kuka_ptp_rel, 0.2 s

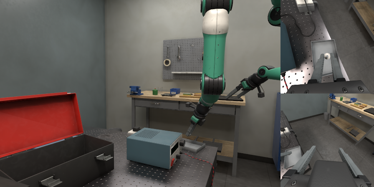R joints 0 -41 137 -1 -43 1, 256 -200 290, 80 0 -60, 0 -100 0, 80. L joints -37 -6 80 -25 -50 -105, 303 74 85, 53 2 -85, 38 -90 21, 21. Torso joints 499. Base. Camera -624 772 442, 92 -39 -11, -39 -92 0

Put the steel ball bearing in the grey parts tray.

R: PTP_REL {A1 -0.07, A2 0.00, A3 -0.01, A4 -0.07, A5 0.01, A6 0.10}
L: PTP_REL {A1 -0.22, A2 8.28, A3 -15.01, A4 -0.44, A5 -0.47, A6 1.76}
L: GRIP(0.1)
